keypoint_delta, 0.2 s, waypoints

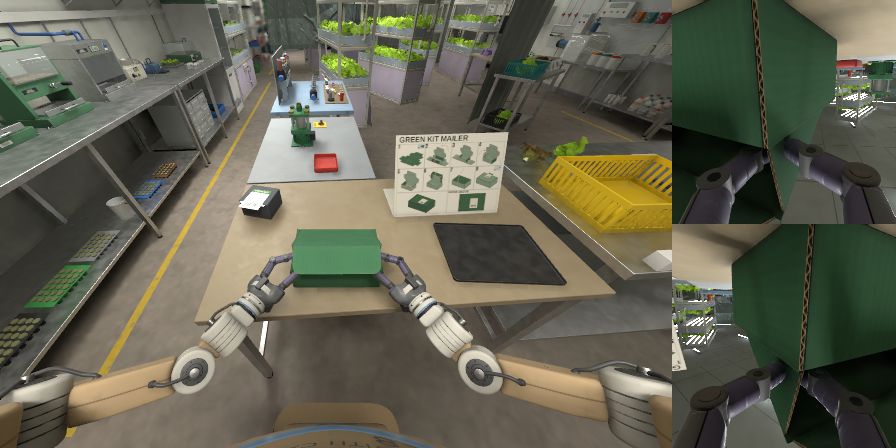R 118 496 379, -49 3 87, -87 -1 -49, 0, tips 0 -7 145, 0 10 148. L -114 497 378, 49 3 87, -87 0 49, 0, tips 0 7 144, 0 -7 146. Base. Head 0 44. Camera 598, 0 70 72, 100 0 0

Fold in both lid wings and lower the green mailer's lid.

R500501498504501503492501496t500496500i500504499 L501500500502500499502500499t500490496i500520488 E499500
